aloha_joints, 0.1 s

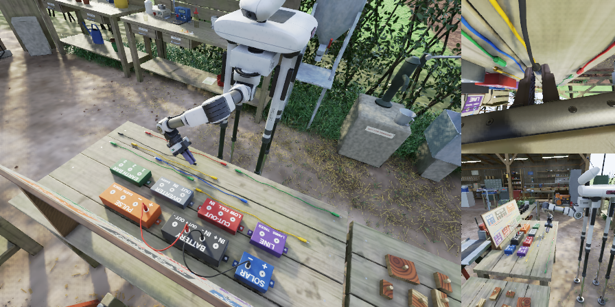R joints -6 106 124 114 -95 -102 -17, 591 -113 41, 10 74 -66, -98 -2 -18, 12. Torso joints 665. Base. Camera 1208 311 854, -67 -24 -71, -42 90 9
[-0.113, 1.843, 2.162, 1.989, -1.660, -1.776, -0.303, 0.11, 0.665, 0.000, 0.000, 0.000]

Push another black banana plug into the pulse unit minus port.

[-0.190, 1.951, 2.092, 2.077, -1.722, -1.800, -0.273, 0.00, 0.666, 0.000, 0.000, 0.000]
